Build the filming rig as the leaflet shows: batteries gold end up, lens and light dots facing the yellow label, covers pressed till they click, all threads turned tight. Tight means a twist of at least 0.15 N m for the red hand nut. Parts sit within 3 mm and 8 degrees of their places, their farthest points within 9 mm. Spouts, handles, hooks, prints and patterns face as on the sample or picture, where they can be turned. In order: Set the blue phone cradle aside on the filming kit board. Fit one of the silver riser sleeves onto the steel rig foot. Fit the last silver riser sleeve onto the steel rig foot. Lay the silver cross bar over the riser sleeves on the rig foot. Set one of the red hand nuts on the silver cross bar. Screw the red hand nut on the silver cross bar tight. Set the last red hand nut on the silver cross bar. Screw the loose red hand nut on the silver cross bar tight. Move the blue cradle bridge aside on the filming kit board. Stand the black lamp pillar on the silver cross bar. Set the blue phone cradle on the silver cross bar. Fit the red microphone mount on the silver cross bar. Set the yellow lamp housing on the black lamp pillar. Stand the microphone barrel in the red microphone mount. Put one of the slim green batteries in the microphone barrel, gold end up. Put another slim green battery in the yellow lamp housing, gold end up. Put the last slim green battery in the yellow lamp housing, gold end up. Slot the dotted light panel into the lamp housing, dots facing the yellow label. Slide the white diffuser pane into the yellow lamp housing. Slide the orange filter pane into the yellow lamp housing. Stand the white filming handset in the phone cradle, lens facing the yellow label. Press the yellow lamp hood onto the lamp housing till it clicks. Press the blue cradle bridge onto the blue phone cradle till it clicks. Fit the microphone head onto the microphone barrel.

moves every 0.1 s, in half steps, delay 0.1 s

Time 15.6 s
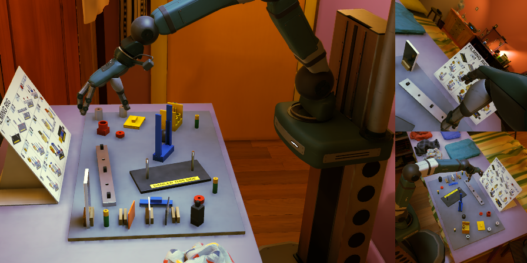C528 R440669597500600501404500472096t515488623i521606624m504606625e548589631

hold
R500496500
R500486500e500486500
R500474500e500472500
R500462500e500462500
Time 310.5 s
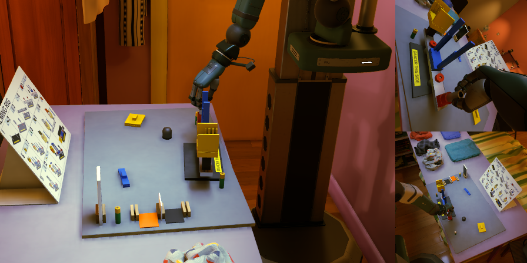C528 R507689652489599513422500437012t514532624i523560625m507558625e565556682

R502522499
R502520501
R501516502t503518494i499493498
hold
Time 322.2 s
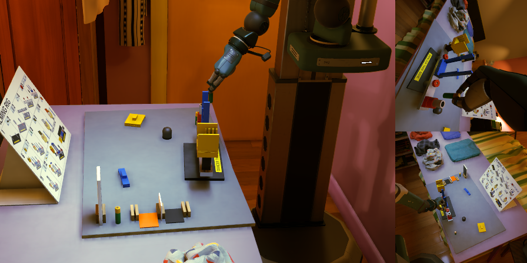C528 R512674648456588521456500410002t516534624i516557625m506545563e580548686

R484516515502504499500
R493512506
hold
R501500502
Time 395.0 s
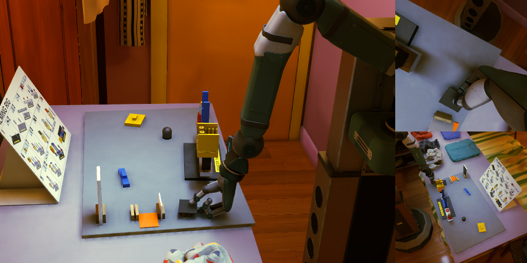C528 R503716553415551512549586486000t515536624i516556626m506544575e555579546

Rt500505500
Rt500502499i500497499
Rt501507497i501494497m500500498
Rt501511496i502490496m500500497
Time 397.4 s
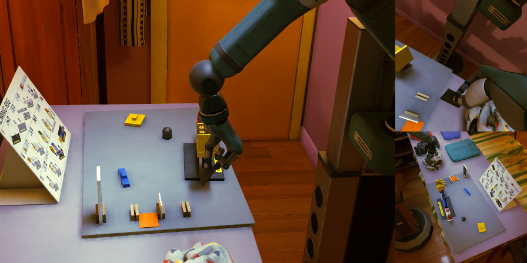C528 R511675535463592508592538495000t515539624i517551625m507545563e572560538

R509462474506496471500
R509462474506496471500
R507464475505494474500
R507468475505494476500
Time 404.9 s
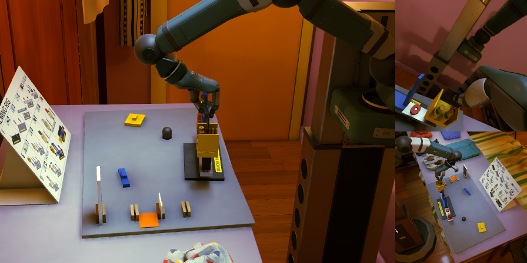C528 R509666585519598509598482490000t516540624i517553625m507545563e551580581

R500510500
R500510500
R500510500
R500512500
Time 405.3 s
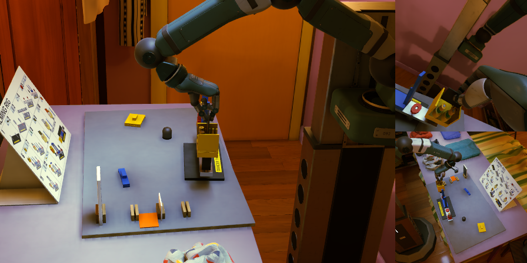C528 R509668585519598509598482490000t516540624i517553625m507545563e550581581

R500512500
R500510500
R500510500
R500510500
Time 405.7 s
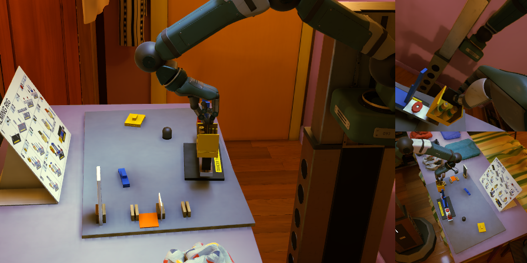C528 R509670585519598509598482490000t516540624i516553625m507545563e549582581

R500510500
R502508499
hold
hold
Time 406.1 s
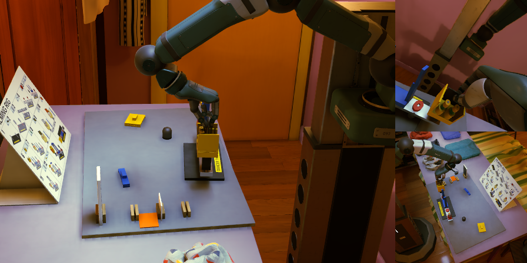C528 R509673585519598509598482490000t516540624i517553625m507545563e549583581

hold
Rt501506498i501495499
Rt500501500i500499500
Rt500498500i500502500
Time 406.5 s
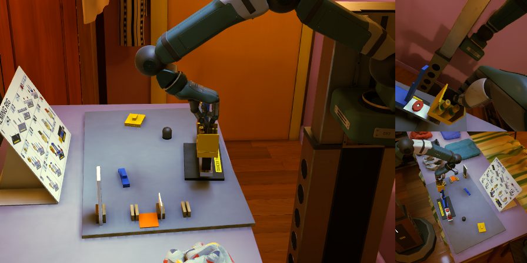C528 R510673585519598509598482490000t516540624i516553625m507545563e549583581

Rt500496500i499504500
Rt500496500i499505500
hold
Ri500504500m500500502
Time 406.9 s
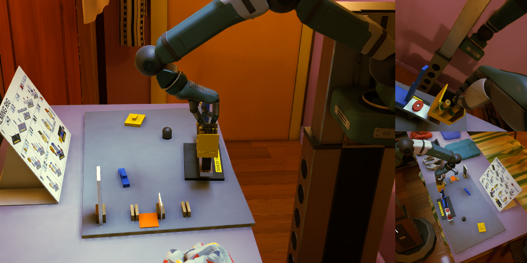C528 R510673585519598509598482490000t515536624i516556625m507545563e549583581

Rt500499500i500503500m500499507
Rt500499500m500499505
Rm500499507
Rt500499500m500500505
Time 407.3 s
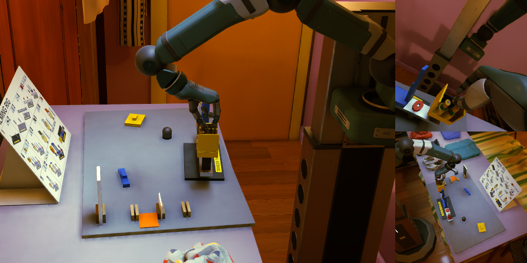C528 R510673585519598509598482490003t515534624i516560626m507544568e549583581

R500498500m500500505
R500494500
R500486500
R500478500m500500501
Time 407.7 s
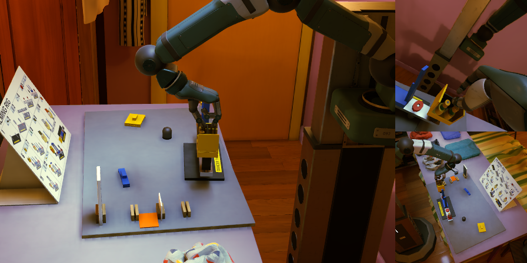C528 R509672585519598509598482490004t515533624i516560626m507544573e549582581

R500474500
R500476500
hold
hold
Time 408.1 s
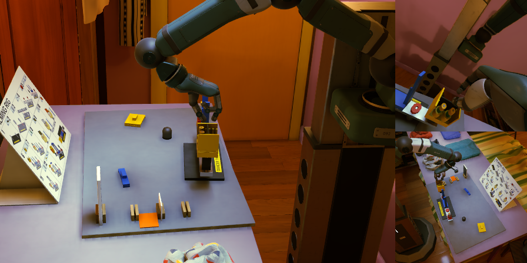C528 R509667585519598509598482490004t515533624i516560626m507544574e550580581

hold
hold
hold
Rt500498501i499504501m499500502
Rt499488502i500515502m499500512
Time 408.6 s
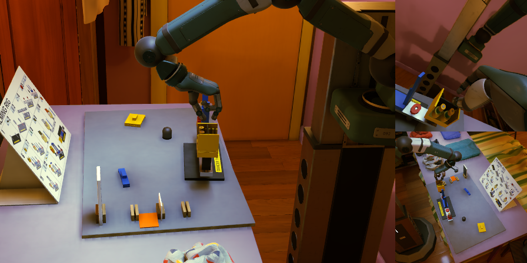C528 R509667585519598509598482490004t515533624i516560626m507544574e550580581

Rt499472502i502529502m498516536
Rt500462499i506536499m499546547
Rt501465497i504529497m499559537
Ri506519496m502543516
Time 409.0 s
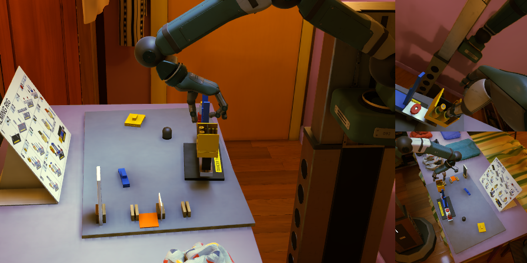C528 R509667585519598509598482490063t514503626i519593627m504569618e550580581

Rm502524502
Rm502510499
hold
Rm500503500
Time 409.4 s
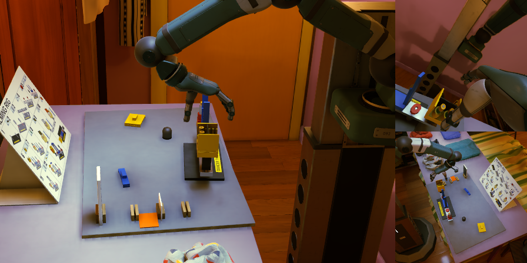C528 R509667585519598509598482490096t515488623i523606624m507605625e550580581

hold
R499492498502502501500t500516501i500484501m500488500
R498478494508506506500
R495476489516512512500t500514501i500486501m500489500
R490488480525520522500t500511500i501489500m500488500
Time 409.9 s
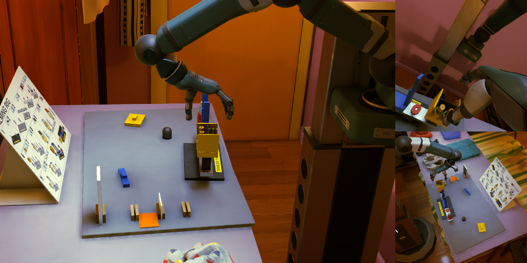C528 R509665585518598511598484488081t515499625i523593625m507597625e551578580

R486504475533530528500t500513500i501488500m500488500
R483512470536538531500t500512500i500489500m500488500
R483518470535544534500t500511500i500488500m500488500
R481520470531546535500t500509500i500488500m500488500
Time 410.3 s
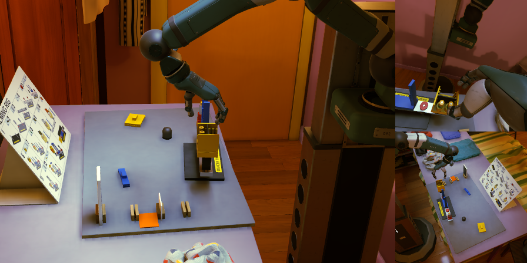C528 R506665580504595531594507466054t515513625i524580625m507584625e555574577

R481520472527548536500t500509500i500488500m500488500
R479518473523552535500t500509500i500494500m500488500
R478518475520554534500t500509500i500494500m500495500
R478520475516554533500t500504500m500495500
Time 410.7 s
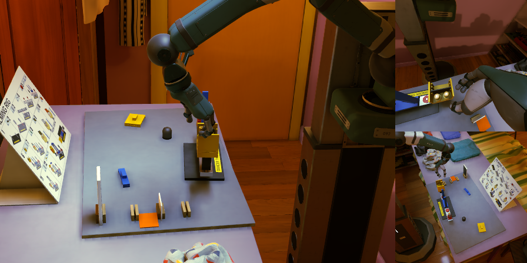C528 R501669574496586551571539441029t515524625i524567626m507569625e558571573

R476518476512556534500t500504500m500497500
R477518478508556533500t500503499i499497499m500496499
R477516478505558532500t500500499i500499500m500499500
R479516477501558531500t500501500m500499500
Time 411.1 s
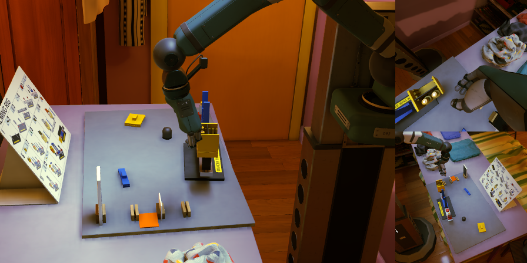C528 R496672569499579561530558424019t515529625i524563625m506564625e560569571

R477516478497558532500i500501500
R477516480494560531500
R479516479491560528500
R479516479488560529500
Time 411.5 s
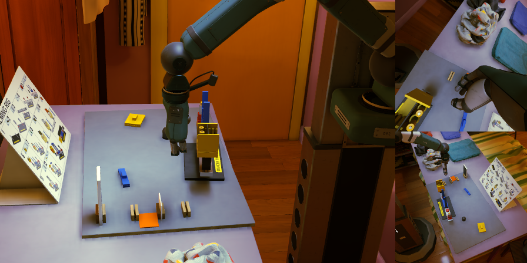C528 R492676564508581558481559421018t515530625i524563625m506563625e561567570

R479516479485558527500
R481516478481558527500
R481520478479556527500
R482524480476556526500
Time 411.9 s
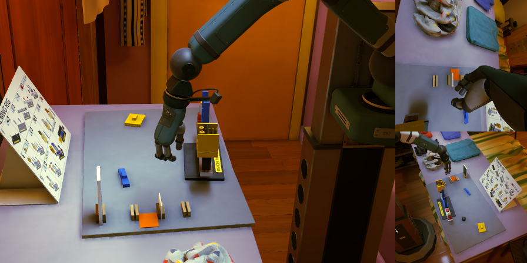C528 R487680559514589544438543434018t515530625i524563625m506563625e563565570

R482530480472556525500
R482536482469554524500
R485546484469548522500
R485554486470542519500
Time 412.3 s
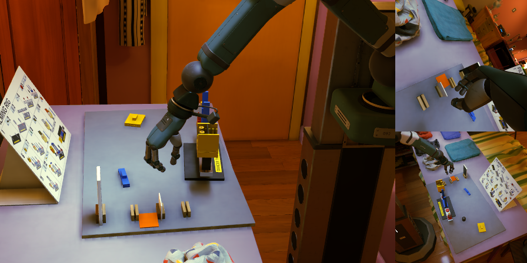C528 R483687554511598520410518460018t515530625i524563625m506563625e562566570

R490558488475534516500
R493558492483522511500
R496550495490512507500
R498538499
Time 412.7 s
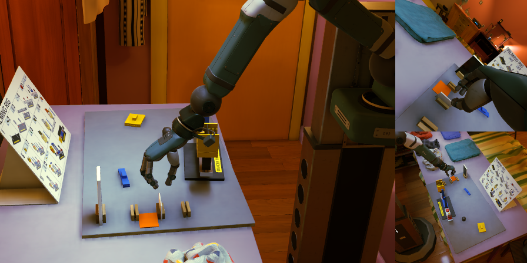C528 R480699551502600500402502482018t515530625i524563625m506563625e556573569

R500522500
hold
hold
hold
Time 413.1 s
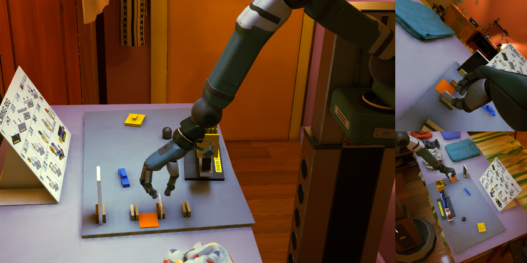C528 R480704550500600498401500484018t515530625i524563625m506563625e554577569

R500500500
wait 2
R500514500
R500526500
R500530500
R500522500
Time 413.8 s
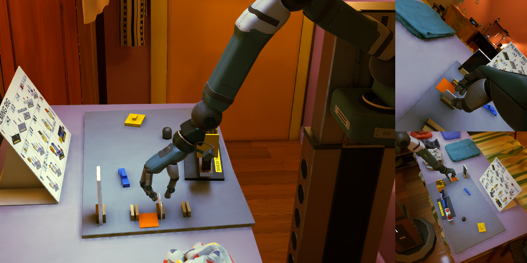C528 R480707550501600498401500484018t515530625i524563625m506563625e552579568

R500512500
R500504500
hold
hold
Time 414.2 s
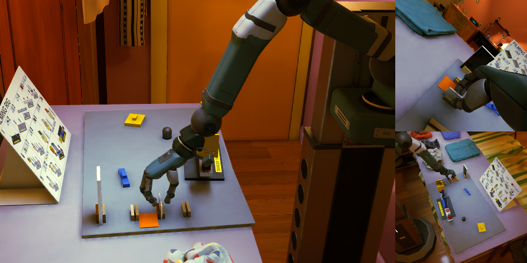C528 R480710550501600498401500484018t515530625i524563625m506563625e551581568

Rt500505500i500496500m500495500
hold
Rt500506500i500496500m500495500
Rt500505500i500495500m500495500
Rt500505500m500495500
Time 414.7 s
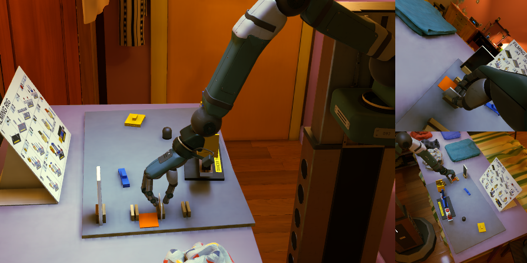C528 R480710550501600498401500484009t516535625i524559625m506559625e551581568

Rt500505500i500495500m500495500
Rt499505500i500495500m500495500
Rt499500500i500495500m500499500
Rt500505498i500499499m500498498
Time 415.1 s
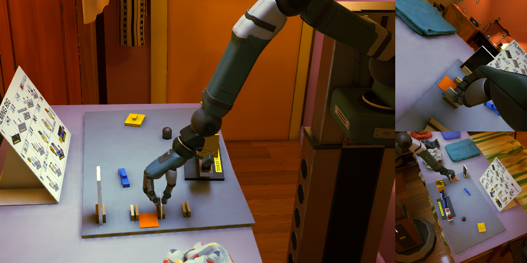C528 R480710550500600498401500484000t515539625i524555626m507554626e551581568

Rt501510496i499498498m499496497
Rt501515495i499497498m499494497
Ri499495498
hold
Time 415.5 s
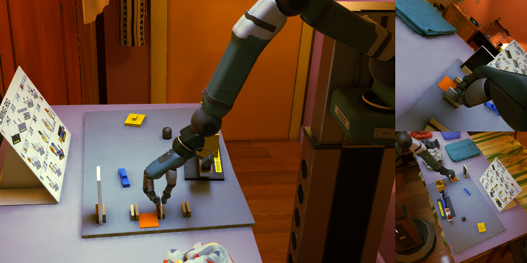C528 R480710550501600498401500484000t515540624i524554625m506554625e551581568

Rt501512496
hold
hold
R500486500
R500470500
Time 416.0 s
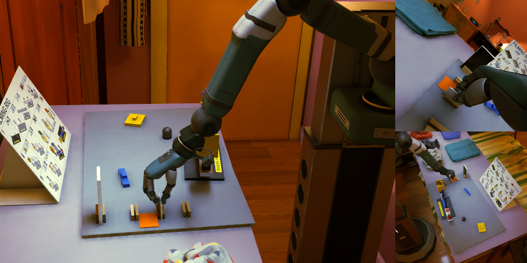C528 R480710550500600498401500484000t515541624i524554625m506554626e551581568

R500460500
R501460502
R500468500
R500476500
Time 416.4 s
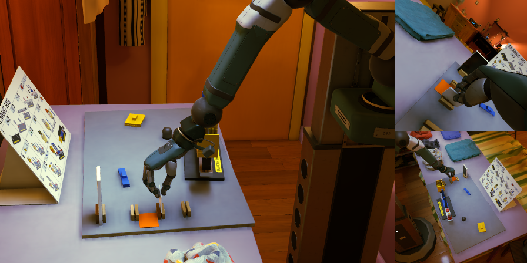C528 R480703551500600498401500484000t515541624i524554625m506554626e554576569

R500488500
hold
R500500500
hold
hold
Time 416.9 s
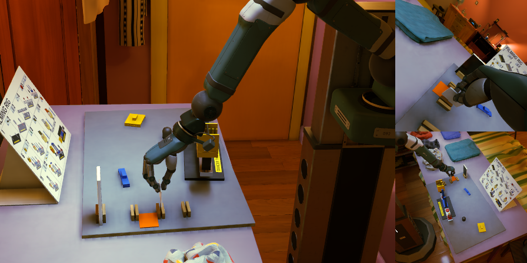C528 R480700551500600498401500484000t515541624i524554625m506554626e556574569

B495500500
B483500500
B470500500
B463500500
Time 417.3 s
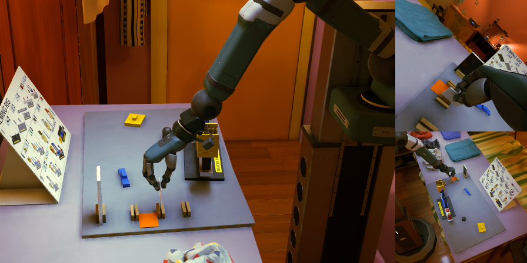C528 R480700555500600499401500484000t515541624i524554625m506554626e556574572

B468500500
B483500500
hold
hold
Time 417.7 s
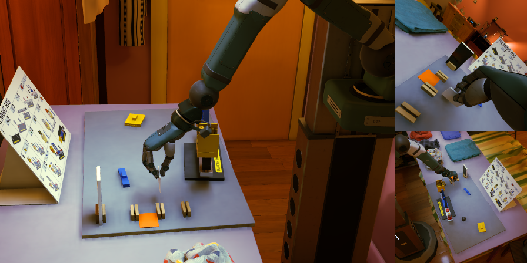C528 R478699566501600498401500484000t515541624i524554625m506554626e554574584

Rt502512496i498494498
hold
hold
hold
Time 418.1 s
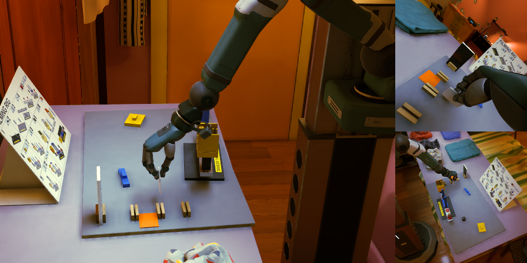C528 R479700566500600498401500484000t516541625i524554625m506554626e554574584

R500484500
R501464502
R500442500
R502426499
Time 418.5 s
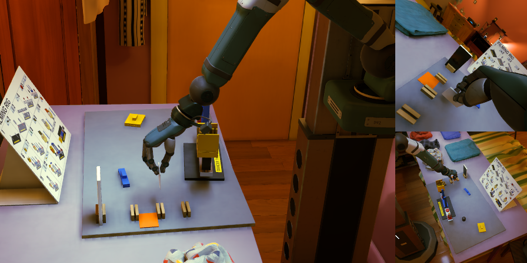C528 R479695566500600498401500484000t516541625i524554625m506554626e556571584

R505412503
R510402507
R525404515500502500500
R543414525500504500500
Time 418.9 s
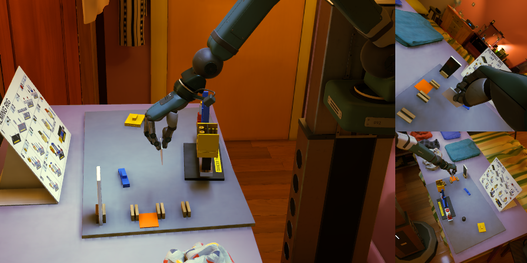C528 R480675567500600498401500484000t516541625i524554625m506554626e566561587

R561432536500504500500
R574448545501506502500
R581462547501506502500
R581470549501508502500
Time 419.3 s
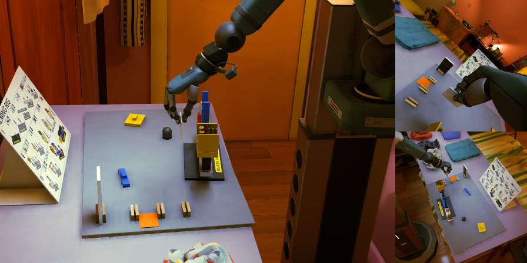C528 R494662574498600498401498488000t516541625i524554625m506554626e583549591

R574478545500508500500
R566484539502506499500
R551502531502504499500
R534520523500504500500
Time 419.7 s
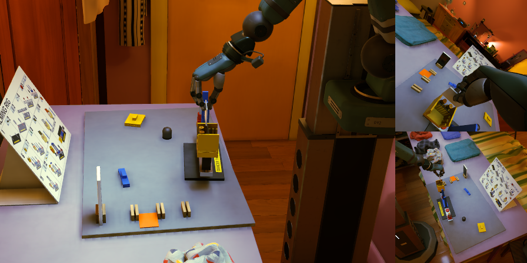C528 R509657583497600499400497492000t516541625i524554625m506554626e599543595

R517526514
R506524505
R501514502
hold
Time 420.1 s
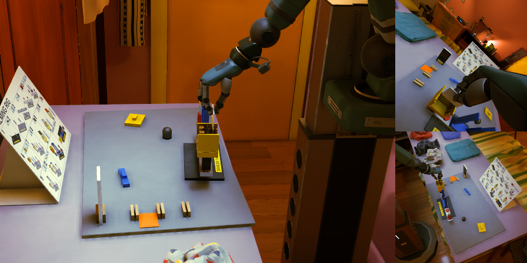C528 R513662585497600499400497494000t516541625i524554625m506554626e600543595

R500500500500500500500
R500500500
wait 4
R499500498
hold
hold
hold
R500502500
R500504500502498499500
